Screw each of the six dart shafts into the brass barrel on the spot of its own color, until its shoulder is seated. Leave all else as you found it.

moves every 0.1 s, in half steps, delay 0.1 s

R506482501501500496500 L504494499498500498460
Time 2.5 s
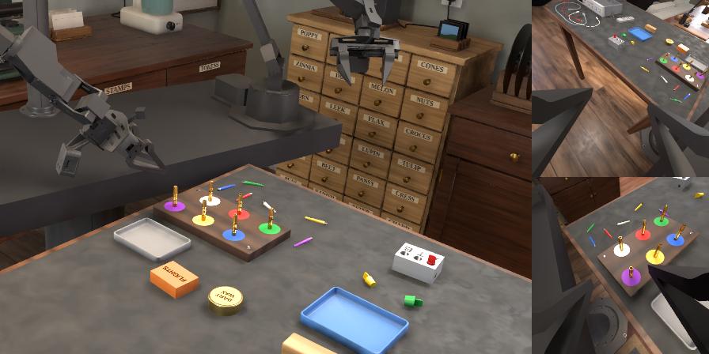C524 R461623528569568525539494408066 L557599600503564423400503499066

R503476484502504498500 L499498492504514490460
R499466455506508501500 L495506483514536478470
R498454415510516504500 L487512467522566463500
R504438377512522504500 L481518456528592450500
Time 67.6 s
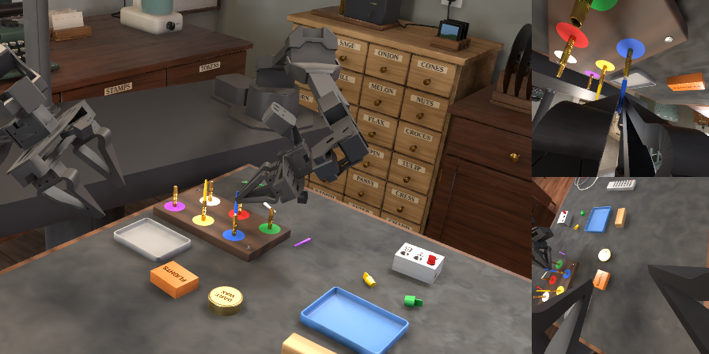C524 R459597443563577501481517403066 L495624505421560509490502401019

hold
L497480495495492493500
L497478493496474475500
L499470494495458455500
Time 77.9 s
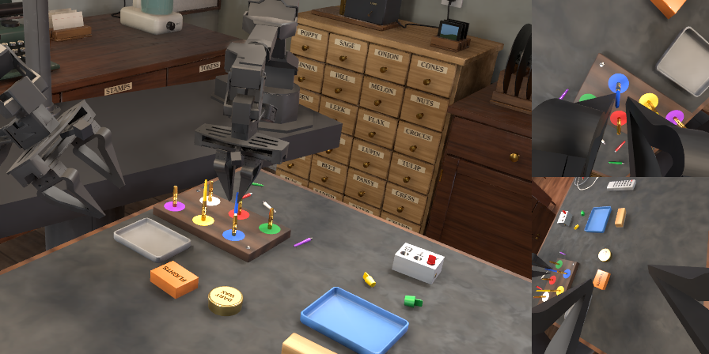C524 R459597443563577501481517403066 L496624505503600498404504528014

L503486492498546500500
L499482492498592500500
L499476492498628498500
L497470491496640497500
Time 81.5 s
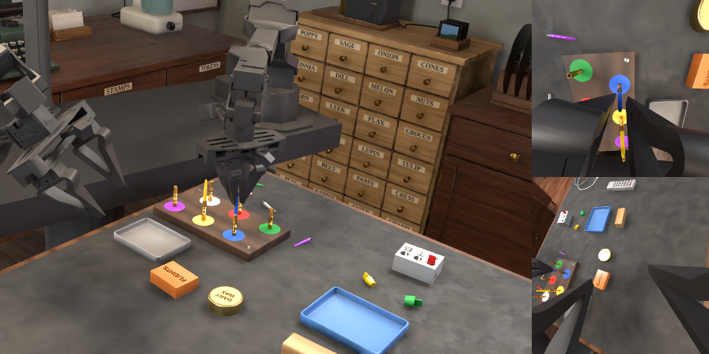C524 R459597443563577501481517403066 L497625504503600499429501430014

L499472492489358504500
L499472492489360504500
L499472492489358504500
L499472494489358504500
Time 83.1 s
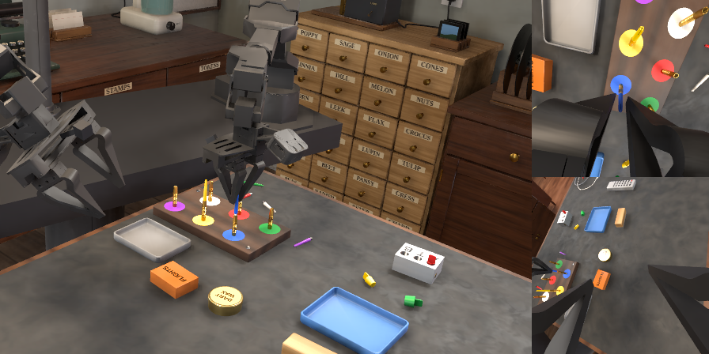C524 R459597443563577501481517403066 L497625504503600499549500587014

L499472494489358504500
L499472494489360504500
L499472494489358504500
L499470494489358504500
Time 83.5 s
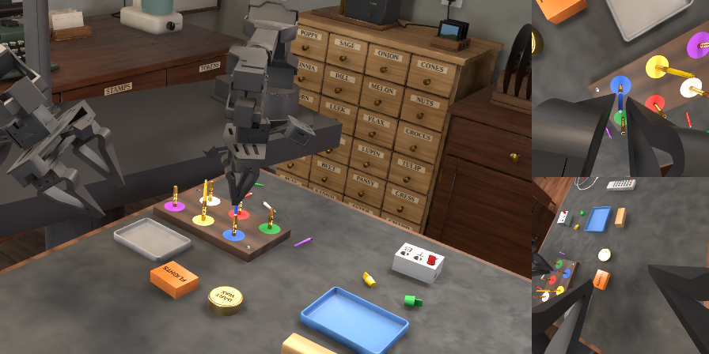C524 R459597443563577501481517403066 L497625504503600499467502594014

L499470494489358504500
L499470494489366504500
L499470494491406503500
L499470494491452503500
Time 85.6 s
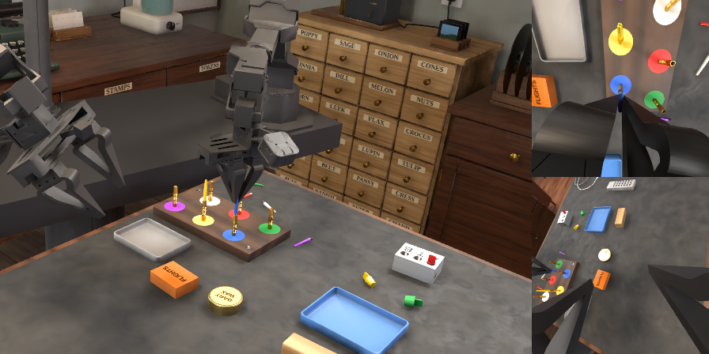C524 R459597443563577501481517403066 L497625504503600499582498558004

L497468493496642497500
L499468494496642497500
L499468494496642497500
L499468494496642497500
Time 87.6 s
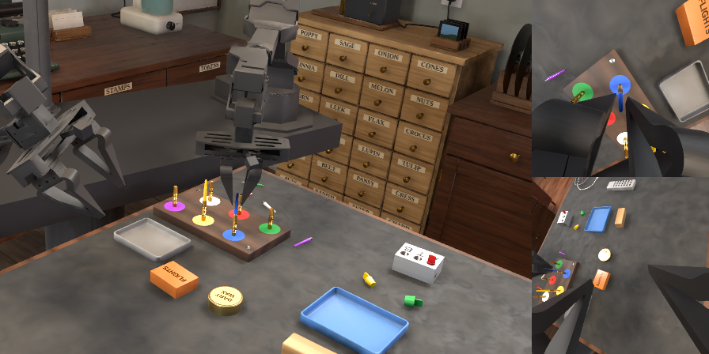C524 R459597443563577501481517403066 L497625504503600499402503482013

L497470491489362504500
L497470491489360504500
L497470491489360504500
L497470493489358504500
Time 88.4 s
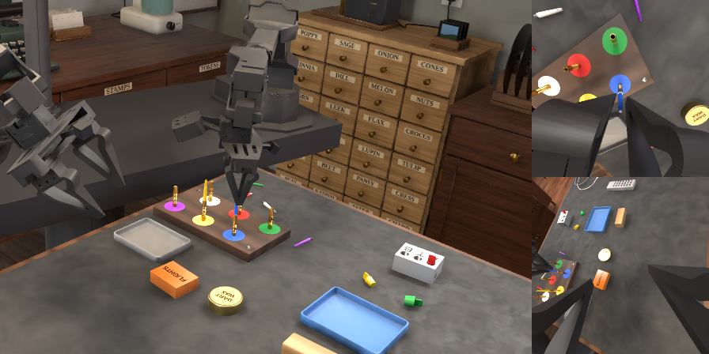C524 R459597443563577501481517403066 L497625504503600499529498404013

L497468493489360504500
L497468493489360504500
L497468493489360504500
L497470493489358504500
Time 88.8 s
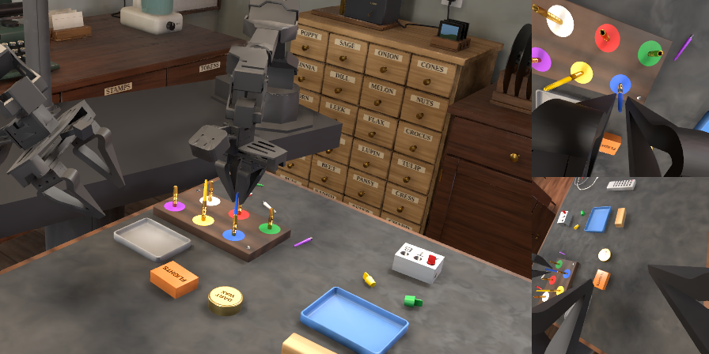C524 R459597443563577501481517403066 L497625504503600499591497458013

L497470493489358504500
L497470495489358504500
L497470495489360504500
L497468495489360504500
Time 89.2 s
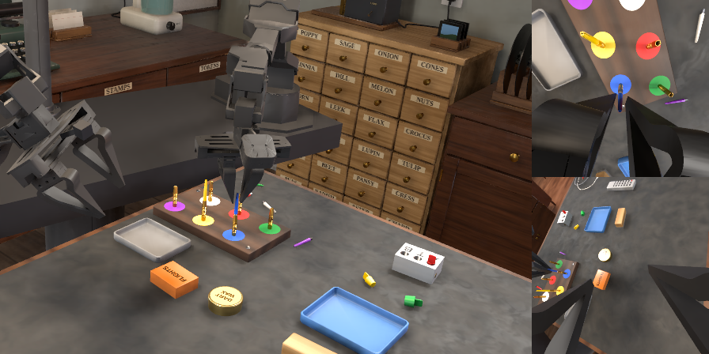C524 R459597443563577501481517403066 L497625504503600499591498542013

L495466493489360504500
L495466493489358504500
L495466493489358504500
L497466491489358504500
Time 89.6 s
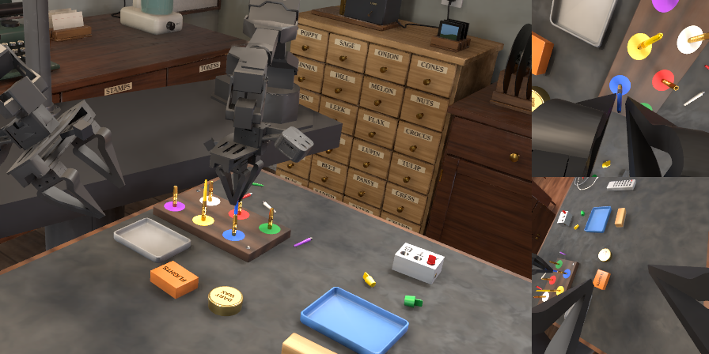C524 R459597443563577501481517403066 L497625504503600499528500596013

L497466491489358504500
L497466491489360504500
L497470491489358504500
L497470491489358504500
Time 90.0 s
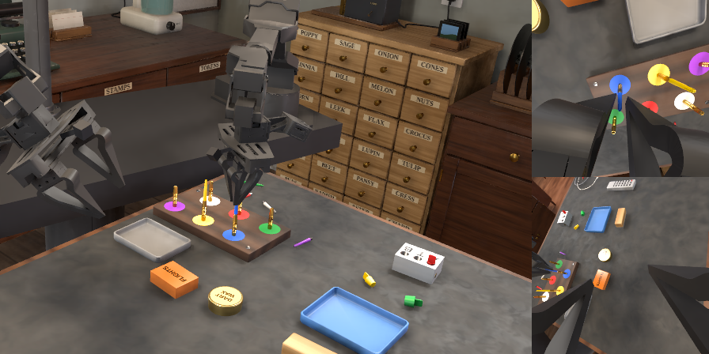C524 R459597443563577501481517403066 L497625504503600499447502585013

L497470491489366504500
L497470491489406504500
L497470491491452503500
hold
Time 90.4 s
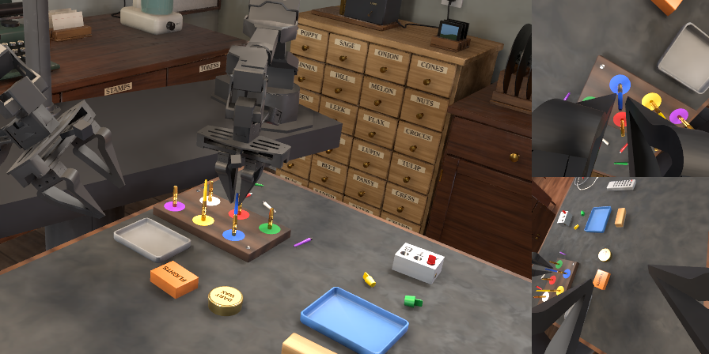C524 R459597443563577501481517403066 L497625504503600499404503529013

hold
L497470491494546499487
L497470491496594499500
L497470493496632497500
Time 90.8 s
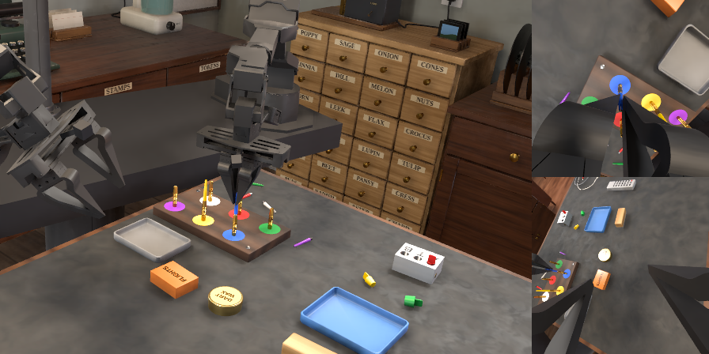C524 R459597443563577501481517403066 L497625504503600499408503539004

L497470493496640497500
L497470493496640497500
L497470493496642497500
L497470493496642497500
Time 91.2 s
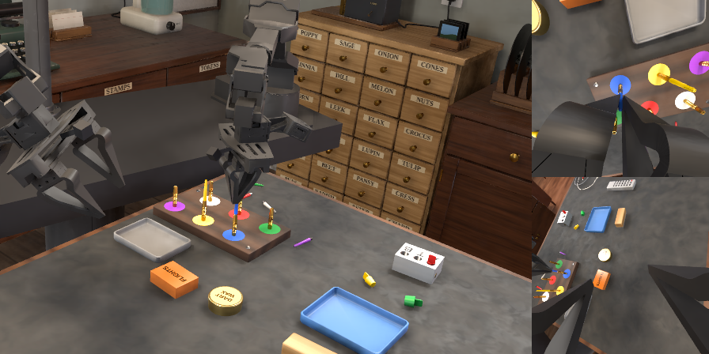C524 R459597443563577501481517403066 L497625504503600499467502594003

L497470493496642497500
L497470493498642498500
L497470493498642498500
L497470493498642498500
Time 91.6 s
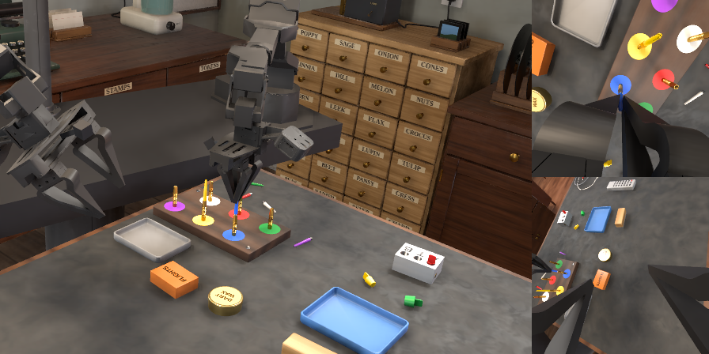C524 R459597443563577501481517403066 L497625504503600499549499587003

L497470493496642497500
L497470493496642497500
L497470493496642497500
L497470493496642497500
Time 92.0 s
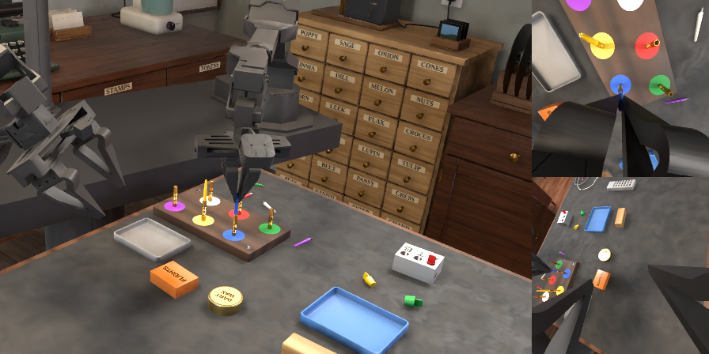C524 R459597443563577501481517403066 L497625504503600499598497520003

L497470493496642497500
L497470493496642497500
L497470493496642497500
L497470493496642497500
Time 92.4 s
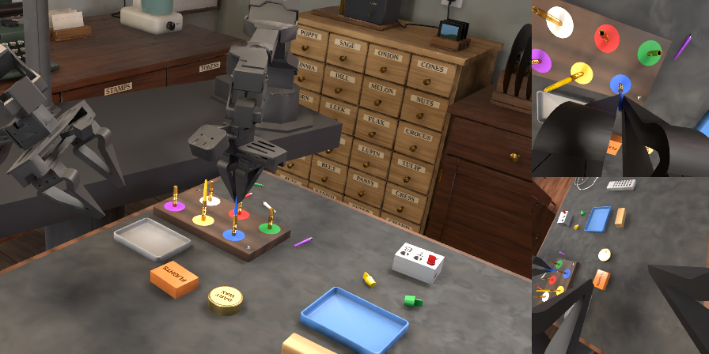C524 R459597443563577501481517403066 L497625504503600499579497439004

L497470491496642497500
L497470491496642497500
L497470493496642497500
L497470493496642497500
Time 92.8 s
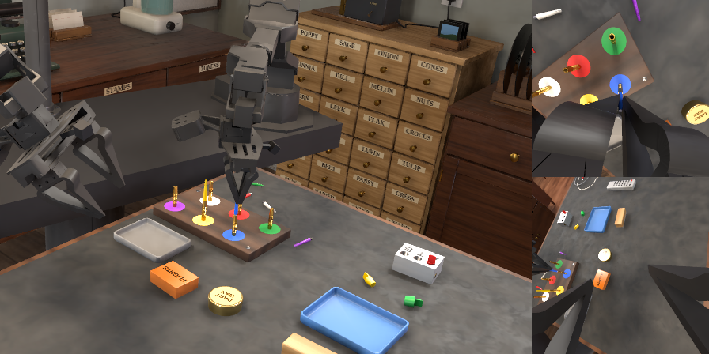C524 R459597443563577501481517403066 L497625504503600499506499400004

L497470493496642497500
L497470493496642497500
L497470493496642497500
L497470493496642497500
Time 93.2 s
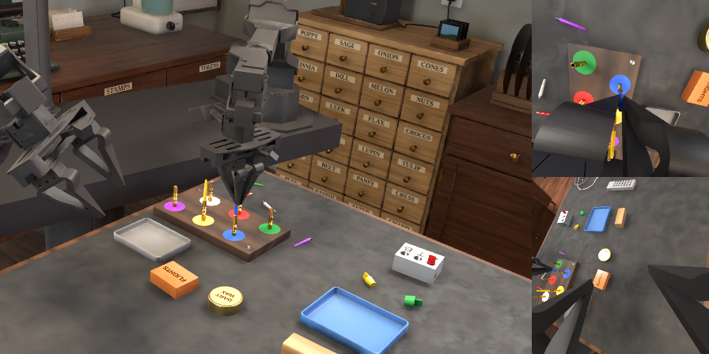C524 R459597443563577501481517403066 L497625504503600499429501430004

L497470493496634497500
L497470493496594499500
L497470493494542499510
L497470493491468503500
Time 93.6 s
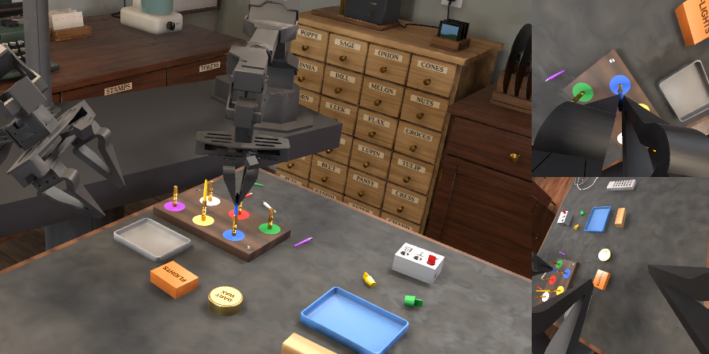C524 R459597443563577501481517403066 L497625504503600499400503493005

L497470493491412503500
L497470493489374504500
L499470494489362504500
L499470494489360504500
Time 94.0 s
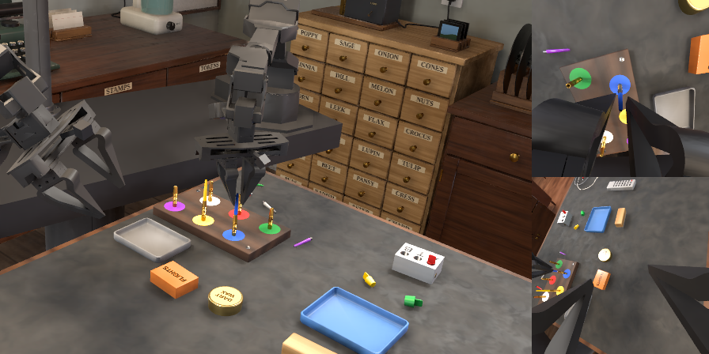C524 R459597443563577501481517403066 L497625504503600499416502445014

L499470494489358504500
L499470494489358504500
L499472494489358504500
L499472494489360504500
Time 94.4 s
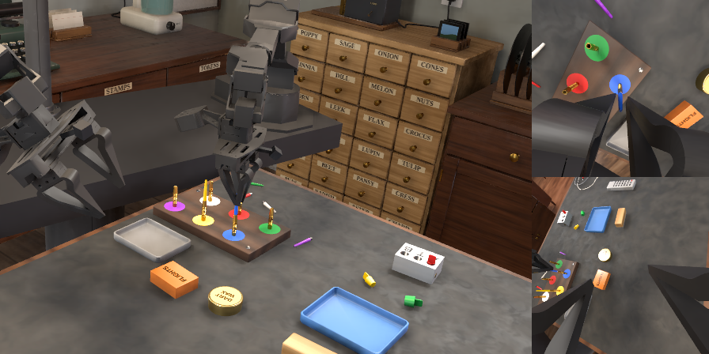C524 R459597443563577501481517403066 L497625504503600499487499401014

L499472494489360504500
L499470494491360505500
L499470494491358505500
L499470494491358505500
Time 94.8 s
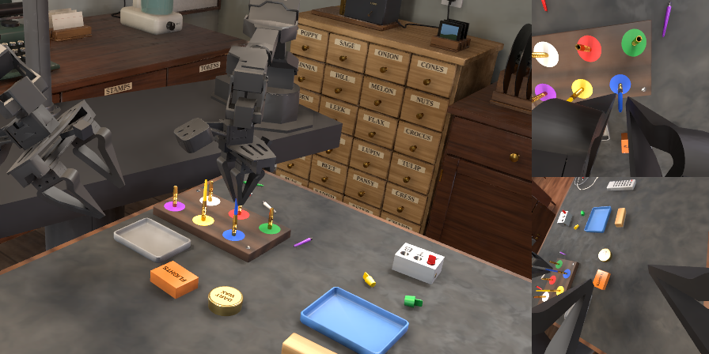C524 R459597443563577501481517403066 L497625504503600499565497424014

L499470494489358504500
L497472493489358504500
L497472493489358504500
L497472493489358504500
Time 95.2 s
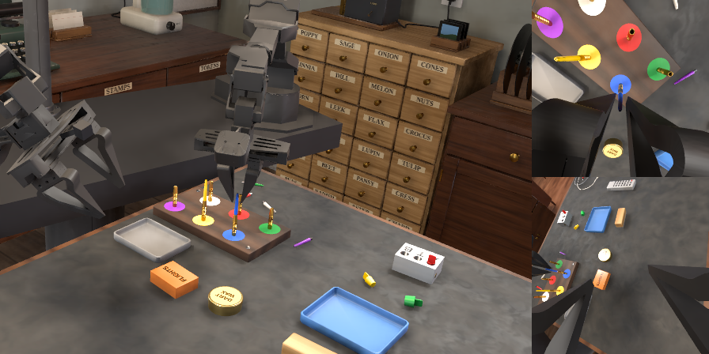C524 R459597443563577501481517403066 L497625504503600499600497500014

L497472493489360504500
L497472493489360504500
L497472493489360504500
L497472493489358504500
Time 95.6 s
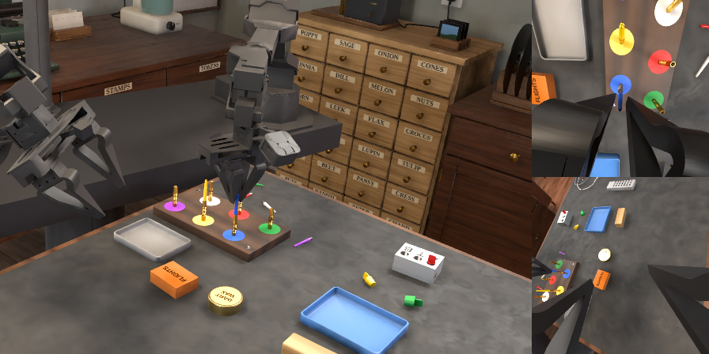C524 R459597443563577501481517403066 L497625504503600499566499575014

L497472493489358504500
L497474493489358504500
L497474493489360504500
L497472493489360504500
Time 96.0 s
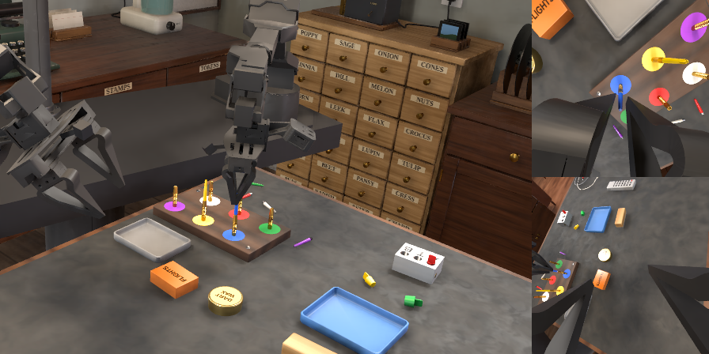C524 R459597443563577501481517403066 L497625504503600499486502599014

L499472494491358505500
L497472493491358505500
L497474493491366505500
L497474493491406505500
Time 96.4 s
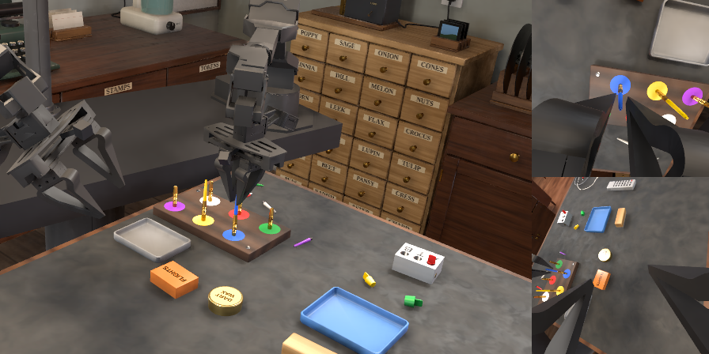C524 R459597443563577501481517403066 L497624504503600499416503555014

L497476493
hold
L499476494494496501500
hold
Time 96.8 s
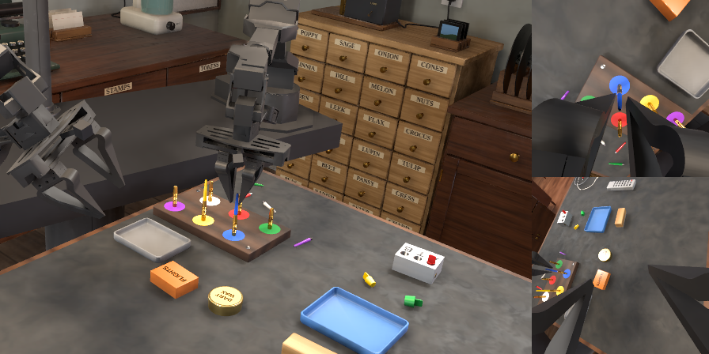C524 R459597443563577501481517403066 L497624504503600499404503527014

hold
L499476496496546499486
L499476496496594497500
L499476494498632498500
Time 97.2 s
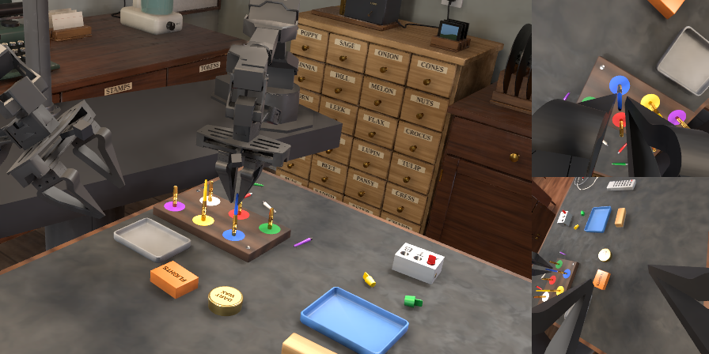C524 R459597443563577501481517403066 L497624504503600499408503538004

L499474494499640496500
L499474494499642496500
L499476494498642498500
L499476494498642498500
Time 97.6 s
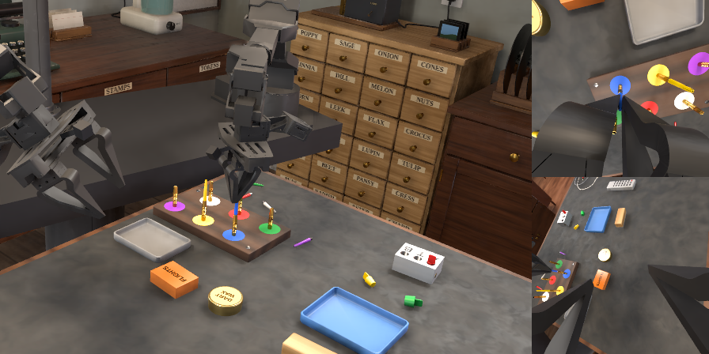C524 R459597443563577501481517403066 L497624504503600499467502594003

L499476492496642497500
L499476494496642497500
L499476494496642497500
L499476494496642497500
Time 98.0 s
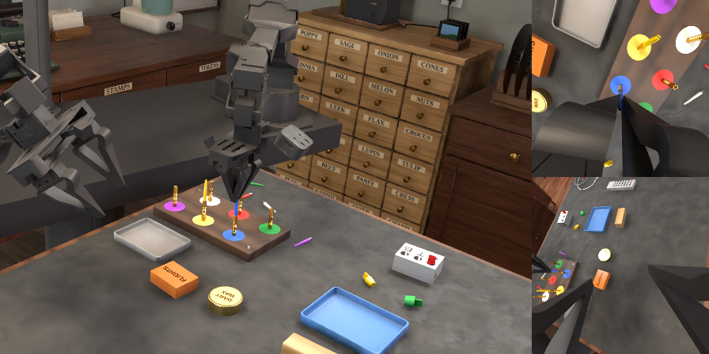C524 R459597443563577501481517403066 L497625504503600499550500587003

L499476494496642497500
L499476494496642497500
L499476494496642497500
L499476494498642498500
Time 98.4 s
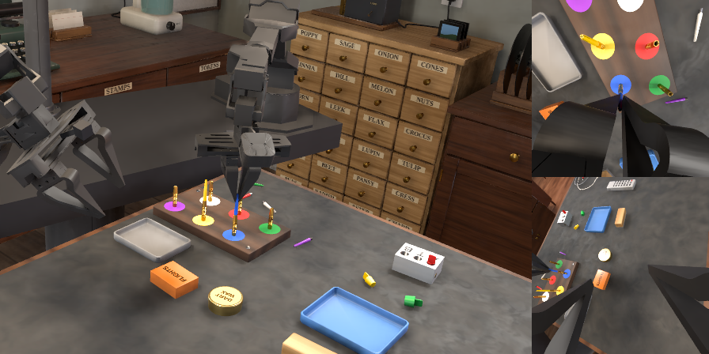C524 R459597443563577501481517403066 L497625504503600499598498520004

L497476493498642498500
L497476491499642496500
L497474491498642498500
L497474491496642497500
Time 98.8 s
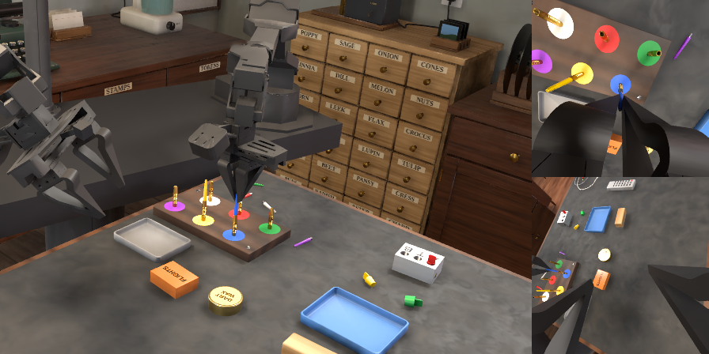C524 R459597443563577501481517403066 L497625504503600499579497439004

L497474491496642497500
L497474491496642497500
L497474493496642497500
L497474493496642497500
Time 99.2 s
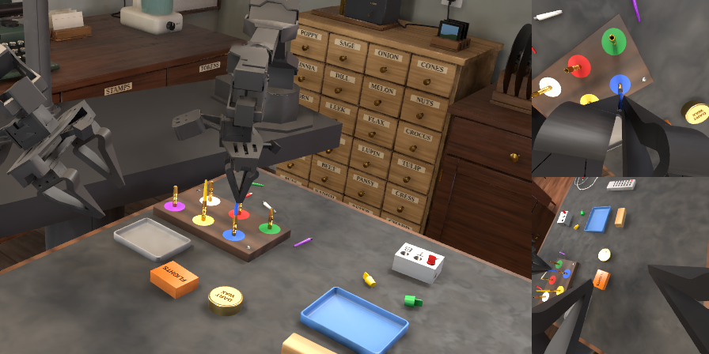C524 R459597443563577501481517403066 L497625504503600499506499400004

L497474493496642497500
L497474493498642498500
L497474493498642498500
L497474493499642496500
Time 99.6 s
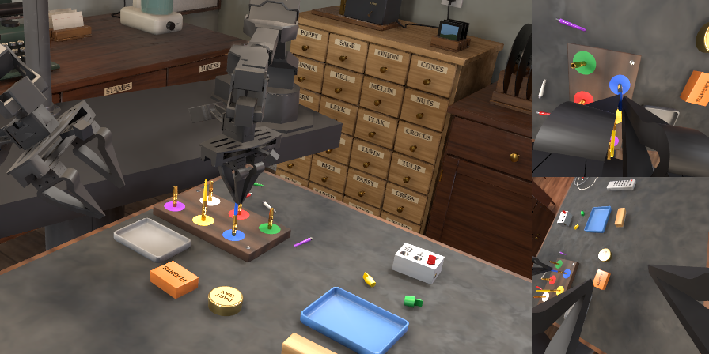C524 R459597443563577501481517403066 L497625504503600499429501430004

L497474493496634497500
L497474493496594497500
L499474494494542499510
L497472493494470501500
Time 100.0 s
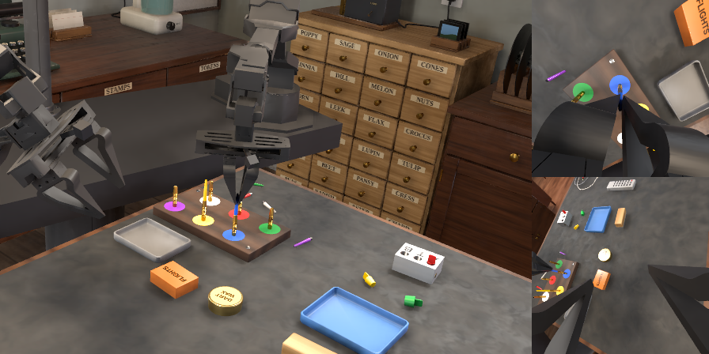C524 R459597443563577501481517403066 L497625504503600499400503492004

L497472493491414503500
L497472493491376505500
L497472493491364505500
L497472493491362505500
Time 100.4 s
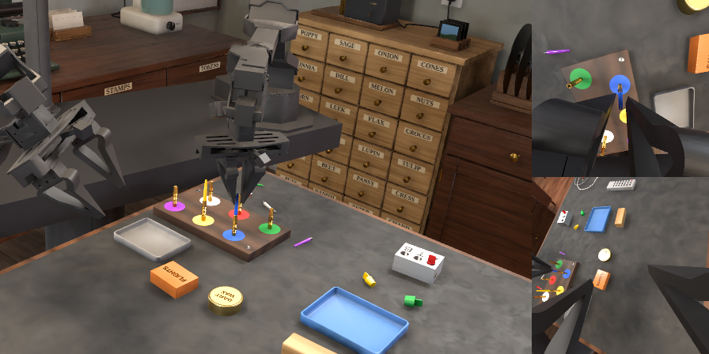C524 R459597443563577501481517403066 L497625504503600499416502446014

L497472493489362504500
L495474491489360504500
L495474493489362504500
L495474493491362505500
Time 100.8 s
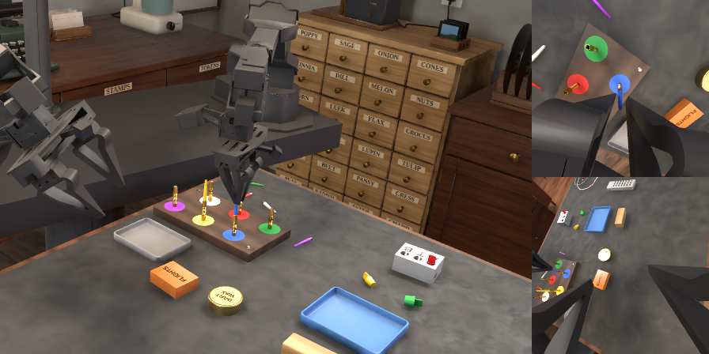C524 R459597443563577501481517403066 L497624504503600499484499401014

L497474493491362505500
L497474493491362505500
L497474493491362505500
L497476493491362505500
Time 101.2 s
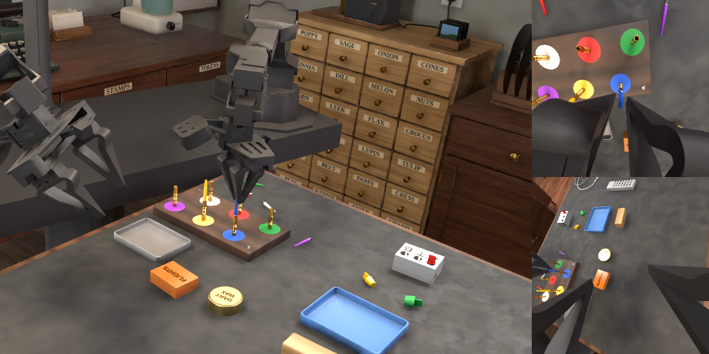C524 R459597443563577501481517403066 L497624504503600499562497422014

L499476494491360505500
L497476493491360505500
L497476493491362505500
L497476493491362505500
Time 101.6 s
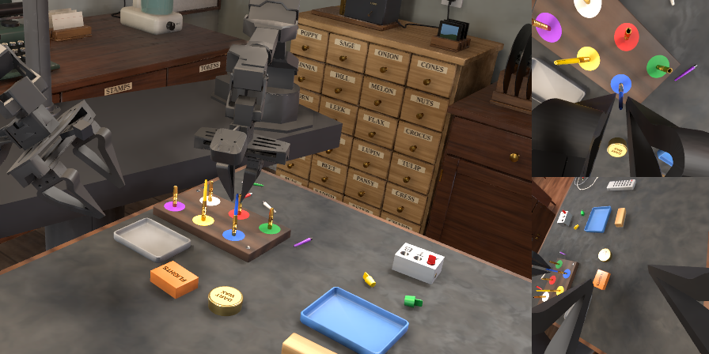C524 R459597443563577501481517403066 L497624504503600499600497494014

L497476493491362505500
L497476493491362505500
L497476493491362505500
L497476493491362505500
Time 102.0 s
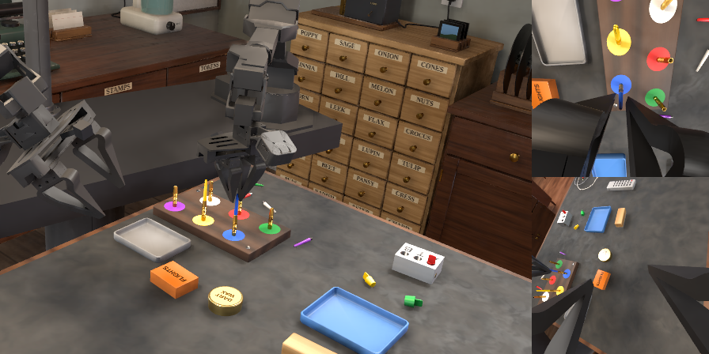C524 R459597443563577501481517403066 L497624504503600499571499570014

L497476493491360505500
L497476491491360505500
L497476491491362505500
L497476491491362505500
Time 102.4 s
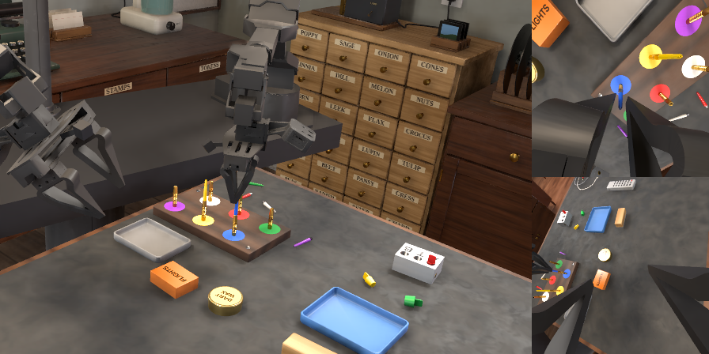C524 R459597443563577501481517403066 L497624504503600498495502600014

L497480493491362505500
L497480493491360505500
L499480494491368505500
L499480494493408503500
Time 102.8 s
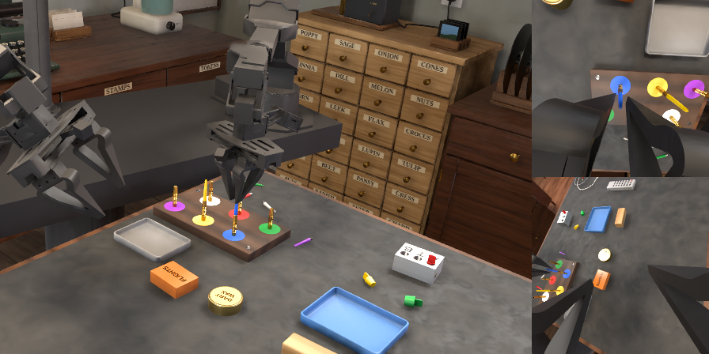C524 R459597443563577501481517403066 L497624504503600498423503563014

L499480494494454501500
L499480494494486501500
hold
hold
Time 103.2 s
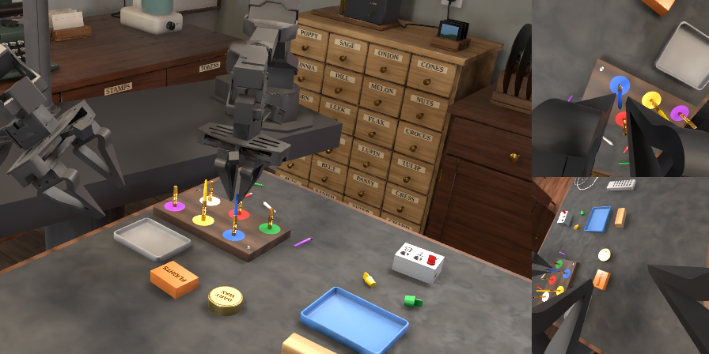C524 R459597443563577501481517403066 L497624504503600498408503538014

L499482496496498501486
hold
hold
hold
L499482496496508499500
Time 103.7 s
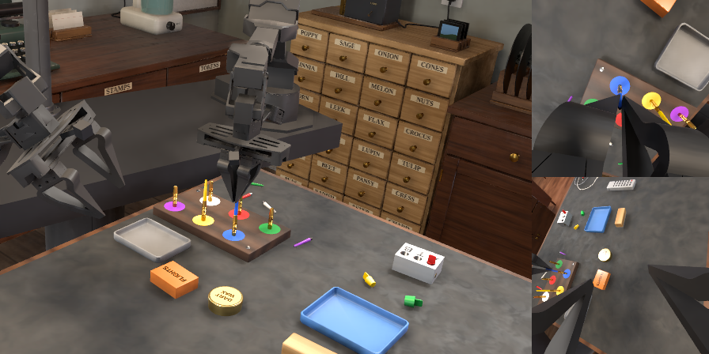C524 R459597443563577501481517403066 L497624504503600498407503538003

L499480496496546499500
L499480496498592498500
L499480496499626496500
L499480496499636496500
